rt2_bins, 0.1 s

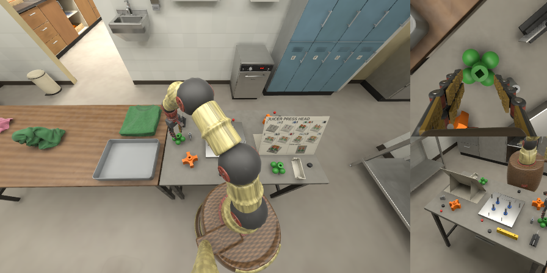R 652 144 908, 0 0 -100, 50 -87 0, 54. Base. Camera 45 168 1740, 51 -21 -84, -37 -93 0

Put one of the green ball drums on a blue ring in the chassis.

0 130 128 123 128 128 128 150 128 128 128
